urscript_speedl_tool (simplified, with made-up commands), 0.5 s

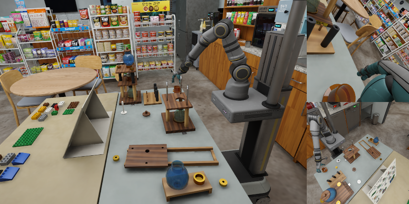R 155 518 1306, 0 100 0, -56 0 83, 81, tips 13 -8 104, 18 86 105, 3 87 105. Base. Camera 615, -2 46 89, 100 5 0

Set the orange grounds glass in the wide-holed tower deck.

speedl(in_tool([-0.002, 0.000, 0.020, 0.00, 0.00, 0.00]), a=5)
rq_move(9)
set_thumb([0.000, 0.011, 0.002])
set_index([0.000, -0.006, 0.000])
set_middle([0.000, -0.007, 0.000])
set_base([0.000, 0.000, 0.000])
